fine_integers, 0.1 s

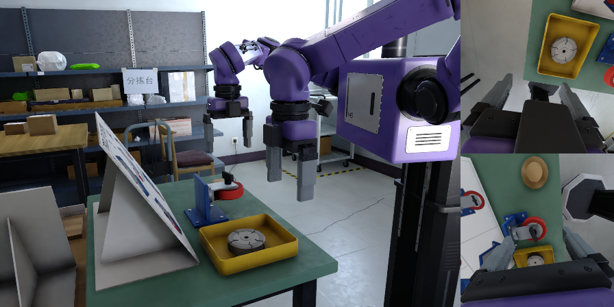R 503 46 176, 1 0 -100, -96 -28 -1, 94. L 418 315 163, 0 -1 -100, 29 -96 1, 94. Camera 575 875 385, -9 -96 -27, -99 10 -3
50345,4604,17638,-25084,18785,-106,9399,41821,31503,16348,31011,4628,44,9368

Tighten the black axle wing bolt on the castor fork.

49228,62,19138,-25127,18810,-58,9400,41838,31420,16370,31020,4633,61,9368
